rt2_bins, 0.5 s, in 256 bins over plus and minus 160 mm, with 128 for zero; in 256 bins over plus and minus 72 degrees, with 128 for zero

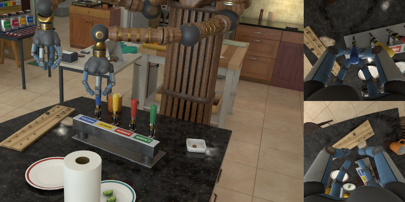R 783 -471 303, 0 0 -100, -31 95 0, 41, tips 0 -31 179, 30 0 179, 0 30 178, -31 0 179. L 783 -171 229, 0 0 -100, -48 88 0, 35, tips 0 27 179, 27 0 179, 0 -28 179, -27 0 179. Base. Camera 2074 653 860, -85 -36 -40, -42 90 8

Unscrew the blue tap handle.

0 128 128 128 128 128 128 201 128 128 128 128 128 128 128 128 128 128 128 128 128 128 128 128 128 36 209 128 128 128 128 128 128 128 128 128 128 128 128 128 128 128
